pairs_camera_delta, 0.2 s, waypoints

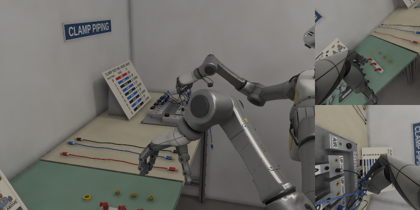R 133 -77 1683, -21 50 84, -96 7 -28, 0, tips 17 38 133, 17 60 135, 7 49 68, -11 46 60. L 29 179 776, 1 95 32, 89 13 -43, 104, tips 9 10 133, 25 -112 135, 7 -113 135, -11 -113 131. Base. Camera 1469, -1 -95 -32

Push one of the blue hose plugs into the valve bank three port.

R: position x=-55 y=-1 z=+18 rotation rx=+0.9 ry=+0.1 rz=+1.4 grip=-1 thumb thumb_x=+5 thumb_y=+35 thumb_z=-16 index index_x=+7 index_y=-32 index_z=-17 middle middle_x=+0 middle_y=+0 middle_z=+0 ring ring_x=+0 ring_y=+0 ring_z=+0 | L: position x=+0 y=+0 z=+0 rotation rx=+0.1 ry=+0.0 rz=-0.1 | base forward=+0 left=+0 turn_left=+0.0
